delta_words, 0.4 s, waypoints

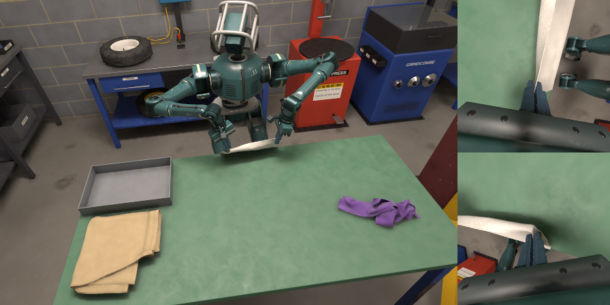R -44 900 993, 27 96 1, -84 23 -49, 2. L 188 901 1024, -26 97 -3, -12 0 99, 2. Base. Camera 1823, -3 69 73, 100 5 0

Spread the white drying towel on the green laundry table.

R right 7 down 19 near 50 tipaway 0 close 2 L right 6 down 18 near 51 tipaway 0 close 2 B500500500
